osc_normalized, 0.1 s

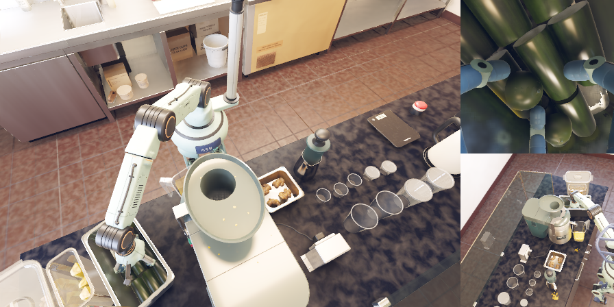R 498 -444 52, 3 -8 -100, -68 -73 4, 60, tips 0 -38 139, 32 19 139, -33 19 139. Camera 790 -197 967, -52 23 -83, 42 91 -1

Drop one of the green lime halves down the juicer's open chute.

[-0.004, 0.000, -0.009, 0.000, 0.000, 0.000, 0.15, 0.000, 0.000, 0.000, 0.000, 0.000, 0.000, 0.000, 0.000, 0.000]
